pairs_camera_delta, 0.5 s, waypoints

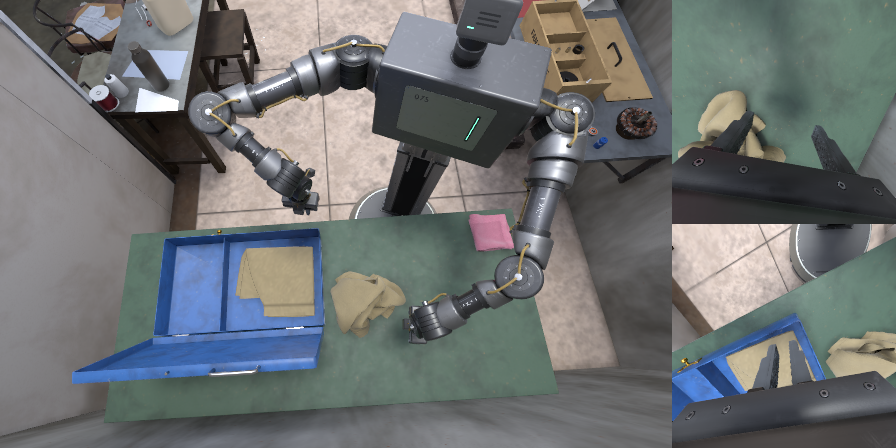R -109 -45 1167, 3 34 94, 99 14 -8, 16. L 257 346 1147, 2 33 94, -6 94 -33, 81. Base. Camera 1333, -3 -34 -94

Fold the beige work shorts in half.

R: position x=+0 y=+0 z=+0 | L: position x=-33 y=-9 z=+33 rotation rx=-0.8 ry=-10.9 rz=-30.7 grip=-39 | base forward=+0 left=+0 turn_left=+0.0
